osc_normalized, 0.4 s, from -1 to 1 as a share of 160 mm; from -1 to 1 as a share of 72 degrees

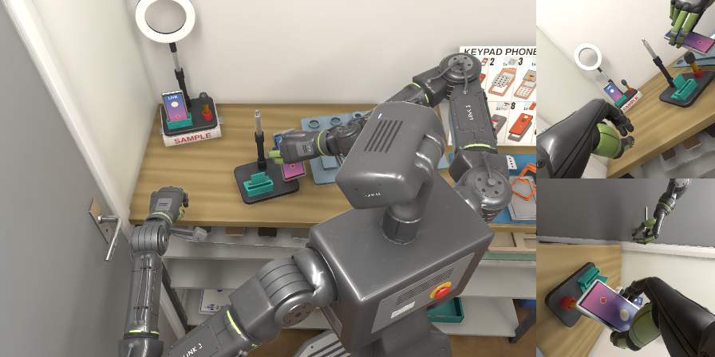R 465 -8 174, 77 -10 -63, 12 99 -1, 58, tips 15 9 125, 24 82 125, 6 82 125, -10 43 56, -22 42 51. L 458 302 125, 37 -21 -90, -79 45 -43, 4, tips 15 -37 124, 24 -56 125, 6 -56 125, -10 -40 66, -22 -39 60. Base. Camera -313 385 1148, 57 -24 -78, -45 -89 -5

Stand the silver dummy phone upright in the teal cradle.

[-0.012, 0.278, 0.016, -0.029, -0.219, -0.009, 0.09, 0.000, 0.000, 0.000, 0.000, 0.000, 0.000, 0.000, 0.000, 0.000, 0.000, 0.000, 0.000, 0.000, 0.000, 0.000, 0.000, 0.002, -0.001, 0.000, 0.000, 0.000, 0.91, 0.000, 0.000, 0.000, 0.000, 0.000, 0.000, 0.000, 0.000, 0.000, 0.000, 0.000, 0.000, 0.000, 0.000, 0.000, 0.000, 0.000, 0.000]
